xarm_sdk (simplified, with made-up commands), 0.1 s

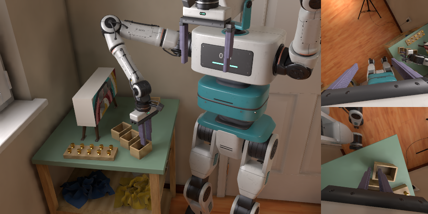R 274 -298 806, 0 1 -100, 100 -9 0, 26. L 372 28 1275, 0 0 -100, 0 -100 0, 128. Base. Camera 1173 422 1630, -71 -50 -49, -56 83 -4
right.set_servo_cartesian([273.7, -297.8, 806.3, -179.8, -0.3, 85.0])
right.set_gripper_position(174)
left.set_servo_cartesian([371.8, 27.7, 1275.1, 179.9, 0.0, 0.1])
left.set_gripper_position(850)
base.move(0.0, 0.0, 0.0)

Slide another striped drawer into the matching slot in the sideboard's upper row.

right.set_servo_cartesian([274.3, -298.3, 831.0, -179.9, -0.4, 84.9])
left.set_servo_cartesian([371.7, 27.5, 1275.1, 179.9, 0.0, 0.1])
